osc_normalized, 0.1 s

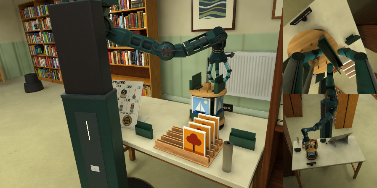R 281 -561 1010, -9 -7 -99, -99 -11 10, 49, tips 0 -33 152, 29 16 152, -28 16 152. Base. Camera -884 -548 1333, 88 34 -32, 33 -94 -8

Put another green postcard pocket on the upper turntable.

[0.000, 0.000, 0.005, 0.000, 0.000, 0.000, 0.34, 0.000, 0.000, 0.000, 0.000, 0.000, 0.000, 0.000, 0.000, 0.000, 0.000, 0.000, 0.000]
